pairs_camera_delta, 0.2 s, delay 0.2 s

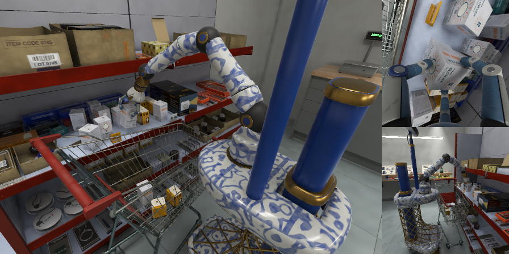R -326 -93 1061, -49 64 59, -54 -75 38, 66, tips 0 -37 145, 38 20 146, -38 20 146. Base. Camera 1413, 5 -86 -50

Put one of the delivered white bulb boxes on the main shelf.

position x=-33 y=+21 z=+13 rotation rx=-5.0 ry=+0.0 rz=+1.2 grip=-15 thumb thumb_x=+0 thumb_y=+4 thumb_z=-1 index index_x=-17 index_y=-3 index_z=-3 middle middle_x=+17 middle_y=-3 middle_z=-3 | base forward=+0 left=+0 turn_left=+0.0
